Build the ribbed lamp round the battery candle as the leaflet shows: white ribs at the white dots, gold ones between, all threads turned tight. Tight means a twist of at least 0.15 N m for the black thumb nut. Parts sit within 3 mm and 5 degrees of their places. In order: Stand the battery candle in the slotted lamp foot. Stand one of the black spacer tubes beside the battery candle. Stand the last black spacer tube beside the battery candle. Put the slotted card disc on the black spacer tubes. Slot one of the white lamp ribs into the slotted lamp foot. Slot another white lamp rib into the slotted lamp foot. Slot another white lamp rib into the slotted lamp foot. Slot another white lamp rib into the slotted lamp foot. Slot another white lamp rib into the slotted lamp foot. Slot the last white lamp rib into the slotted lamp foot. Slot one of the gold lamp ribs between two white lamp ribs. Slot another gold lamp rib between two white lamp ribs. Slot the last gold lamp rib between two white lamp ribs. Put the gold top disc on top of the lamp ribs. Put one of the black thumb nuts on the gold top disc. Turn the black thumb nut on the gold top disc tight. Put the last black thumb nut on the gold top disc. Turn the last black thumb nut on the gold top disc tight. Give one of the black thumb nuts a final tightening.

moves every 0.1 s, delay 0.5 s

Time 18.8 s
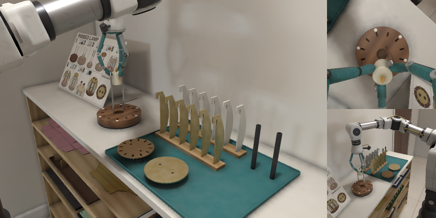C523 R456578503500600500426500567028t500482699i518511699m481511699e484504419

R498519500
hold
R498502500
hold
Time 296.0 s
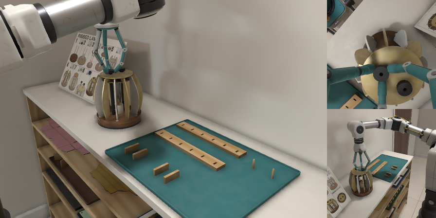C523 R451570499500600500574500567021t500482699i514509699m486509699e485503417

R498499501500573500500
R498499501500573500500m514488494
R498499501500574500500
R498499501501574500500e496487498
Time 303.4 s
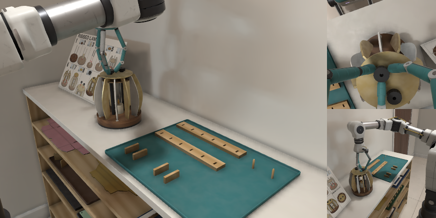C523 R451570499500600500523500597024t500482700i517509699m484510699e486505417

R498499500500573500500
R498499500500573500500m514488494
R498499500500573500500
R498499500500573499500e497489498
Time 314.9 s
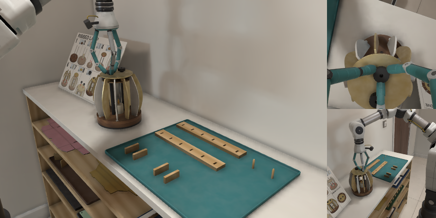C523 R451571499500600500454500589022t500483699i514509699m484508699e473476415

R499499500500438499500t500498500
R499499500500433499500i501501500m499501500
R499499500500431500500i502501500
R499499500500430499500t500499500m500501500
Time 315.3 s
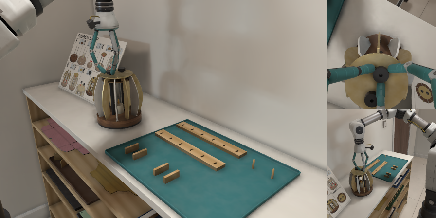C523 R451571499500600500431500573027t500480699i517510699m482509699e474479415

R498499500500430499500m500501500
R498499500500430499500
R498500500500430499500e506514502
R499500500500430499500
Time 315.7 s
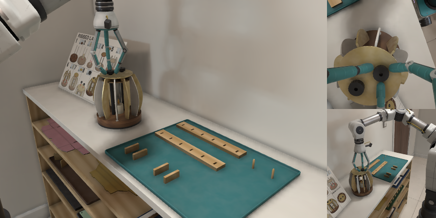C523 R451571499500600500400500506032t500478699i519511699m480510699e478484415

R499499500500430499500
R498499500500430500500
R499499501500429500500
R499499501500429499500
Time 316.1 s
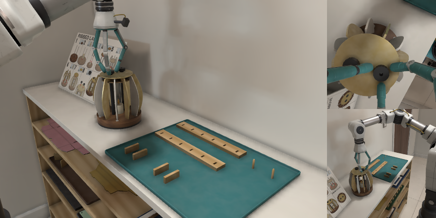C523 R451571499500600500428500430033t500477699i520511699m480511699e481490415

R499499500500430499500
R498499500500430499500e503511502
R498499500500430499500
R499499500500430499500
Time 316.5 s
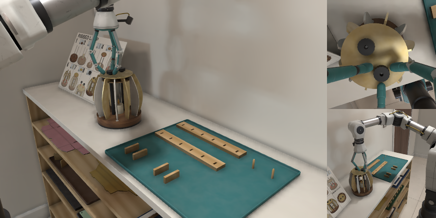C523 R451571499500600501503501400033t500477699i520511699m480511699e483495415

R498499500500429500500
R499500500499429499500
R499499500500430499500
R498500500500430499500e501507502
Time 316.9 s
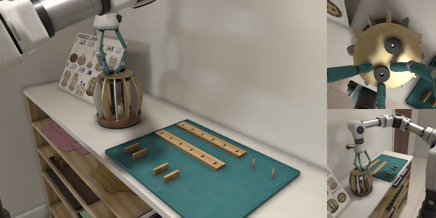C523 R451571499500600500576500435033t500477699i520511699m480511699e484498416

R498499500500430500500
R498499500500436500500
R499499501500447500500
R499499501500463499500
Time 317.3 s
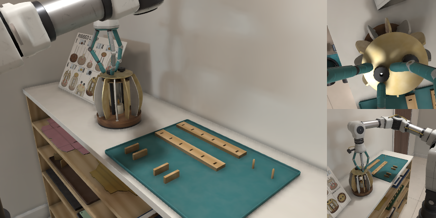C523 R451571499500600500599500512033t500477699i520511699m480511699e485502417

R498499500500479499500
hold
hold
hold
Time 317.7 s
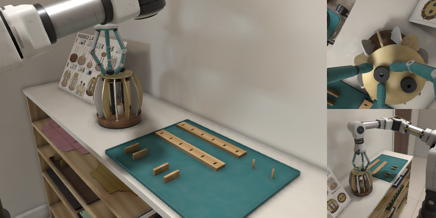C523 R451571499500600501564500577033t500477699i520511699m480511699e486505417

hold
R499499500499502500500t500504500i497498500m504498500
R499499500499504500500
R499499500500507500500t500504500m504498500
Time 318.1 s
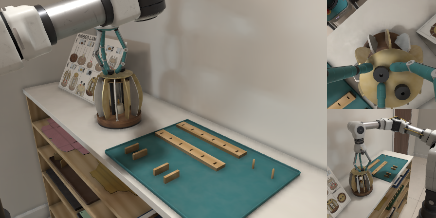C523 R451571499500600501548499588033t500477699i520511699m480511699e486505417

R499499500500511500500t500504500i497498500m504498500
R499499500500521500500
R498499500500532500500t500499500i497498501m500499500
R498500501500546500500t500505498i493497498m507495497
R498500500500556500500t500512496i486493495m514490494
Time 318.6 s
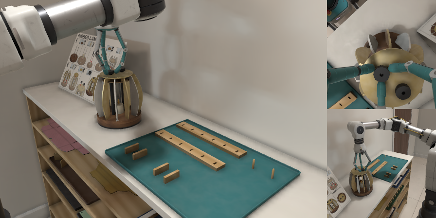C523 R451571499500600500552500586026t500481699i517510699m484509699e486505417

R498500500500562500500t500517494i480490491m521486491e499491497
R498499500500564500500i481491492
R498499500500565500500
R498499501500566500500t500515495
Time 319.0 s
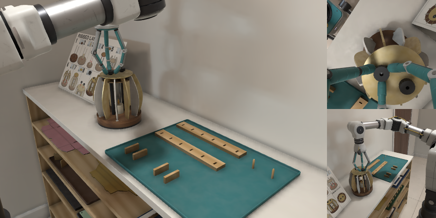C523 R451571499500600500577500564023t500482699i516508700m485510700e485504417

R499499501501566500500i482490493m519486492
R499499500501566500500
R499499500500566500500
R498499500500566500500e497489498
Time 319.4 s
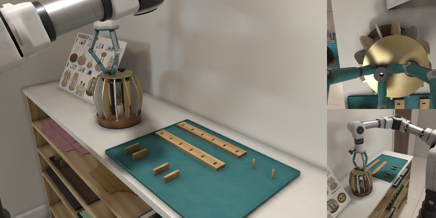C523 R451571499500600500600500495020t500484698i514508699m486509699e485501417

R499499501500566500500m518485492
R499499500500565500500
R499499501500558500500
R499499501500550500500
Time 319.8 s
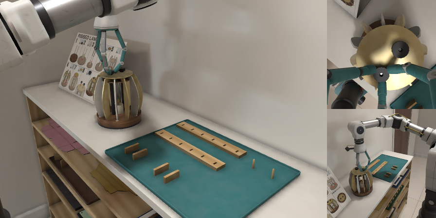C523 R451571499500600500567500426020t500483698i514508699m486509699e484498416

R499499500500543500500
R499499500500540500500
R499499500500539500500e497491498
R499499500500539500500
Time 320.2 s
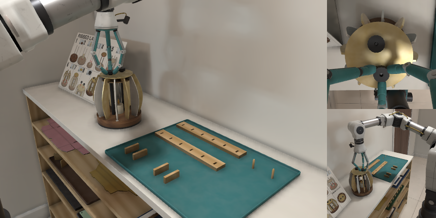C523 R451571499500600500499500400020t500484698i514509699m486509699e483495416

R499499500500538500500
R499499500500538500500
R499499500500538500500i480491492m517484492
R499499500500537500500
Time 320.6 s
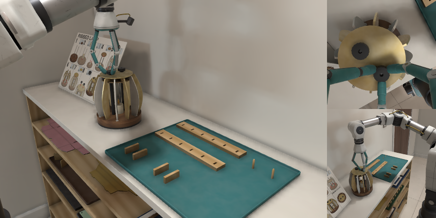C523 R451571499500600500451500413020t500484698i515508699m486509699e482492415

R499499500500500500500i478493492m515483492
hold
hold
hold
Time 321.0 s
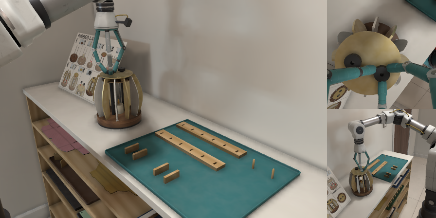C523 R451571499500600500418500443020t500484698i516506699m487509699e481489415

hold
hold
R498499500500504500500
R498499500500508500500
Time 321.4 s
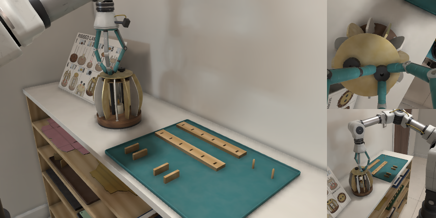C523 R451571499499600500418500443020t500484698i515508699m486508699e481489415

R498499500500511500500
R498499500500512500500
R499499500500512500500
R499499500500512500500i477494491m515483492
R499499500500510499500
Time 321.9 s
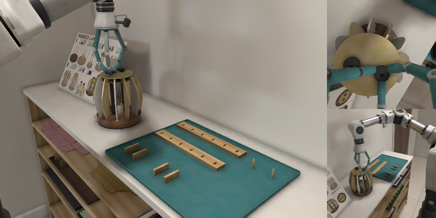C523 R451571499499600500417500444020t500484698i515508699m486508699e481489415

R498499500500507499500
R498499499500505500500
R498499499500505500500
R499499499500505500500t500514496i476495492m513483493
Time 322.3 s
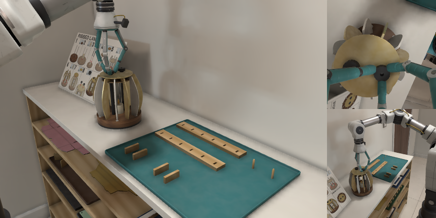C523 R451571499499600500410499456020t500484698i516506699m487509699e481489415

R498499499500505500500
R498499499500504500500
R498499500500499500500i475496492m513482493
hold
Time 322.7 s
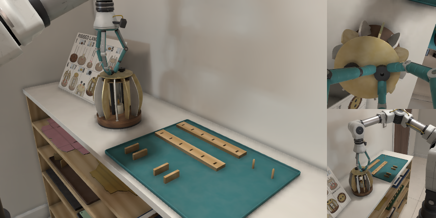C523 R451571499500600500407500463020t500484698i516507699m487508699e480488415

hold
hold
hold
Rt500507498i487498496m507491497
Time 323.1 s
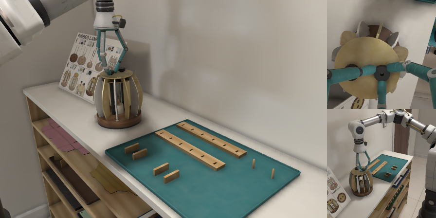C523 R451571499500600501406500467020t500483699i516506699m487508699e480488415

Rt500501500i500500501m500501500
Rt500499500i501501500m499501500
Rt500498500i501501500m499501500
Rt500498500i501502500m498500500
Rt500498500i501502500m498501500
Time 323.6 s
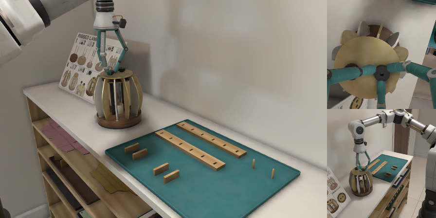C523 R451571499500600500406500465024t500482699i518507699m486509699e480488415

R499499500t500496500i503502500m497502500
Rt500497500i502501500
Ri501502500m496502500
Rt500499500
R499495500i500502500m497501500
R499486501
R502482504
R506485509
